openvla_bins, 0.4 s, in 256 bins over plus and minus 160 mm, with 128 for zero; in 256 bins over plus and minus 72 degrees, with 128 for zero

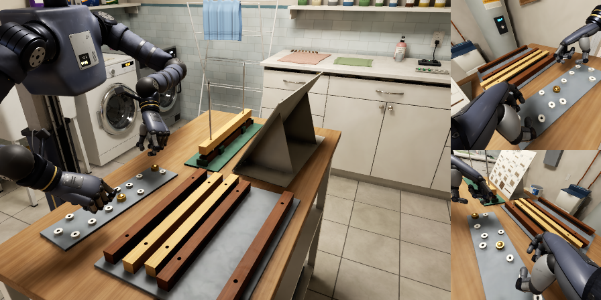R -327 134 806, -2 65 76, 100 -5 7, 19, tips 17 23 106, 17 70 107, 6 43 74, -10 40 66, -21 39 60. L -249 14 993, -27 95 17, -67 -32 67, 19, tips 17 -23 106, 17 -71 108, 6 -43 74, -10 -40 66, -21 -39 60. Base. Camera 550, -1 -89 -46

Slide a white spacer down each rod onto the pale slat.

119 143 110 129 130 129 51 128 128 128 128 128 128 128 128 128 128 128 128 128 128 128 122 147 133 130 126 127 52 128 128 128 128 128 128 128 128 128 128 128 128 128 128 128 128 128 128
